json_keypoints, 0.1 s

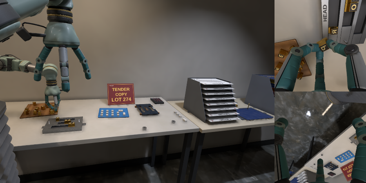R 421 -165 411, 0 0 -100, 0 100 0, 142, tips 0 -82 147, 71 41 147, -71 41 147. L 355 424 91, 2 -7 -100, 29 -95 7, 10, tips 0 24 148, 6 -5 145, -6 -5 145. Base. Camera 415 -653 519, 42 86 -29, 90 -43 6
{"right": {"points": [420.9, -165.1, 531.0, 420.7, -246.3, 411.1, 420.6, -84.2, 410.9], "thumb": [0.0, -81.8, 146.7], "index": [70.7, 40.8, 146.7], "middle": [-70.7, 40.8, 146.7]}, "left": {"points": [352.5, 432.4, 210.7, 359.1, 409.6, 92.0, 350.4, 438.6, 89.9], "thumb": [0.0, 23.6, 148.4], "index": [5.8, -5.2, 144.8], "middle": [-6.2, -5.2, 144.9]}, "base": [0.0, 0.0, 0.000]}

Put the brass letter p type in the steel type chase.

{"right": {"points": [421.0, -165.7, 530.9, 420.9, -246.7, 410.8, 420.8, -84.6, 410.9]}, "left": {"points": [390.3, 371.6, 207.5, 388.0, 350.2, 89.0, 389.9, 370.1, 87.1], "thumb": [0.0, -2.9, 135.0], "index": [-4.3, 13.2, 133.3], "middle": [4.0, 12.1, 133.5]}}
